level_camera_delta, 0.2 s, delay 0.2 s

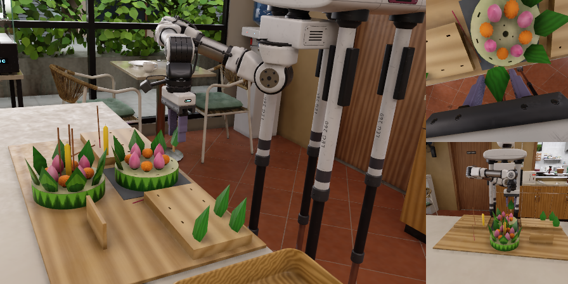R -72 373 1079, 1 100 1, -50 0 87, 48. Base. Camera 517, 2 34 94, 100 -6 0

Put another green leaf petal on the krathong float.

R493531540501500500490 B500500500
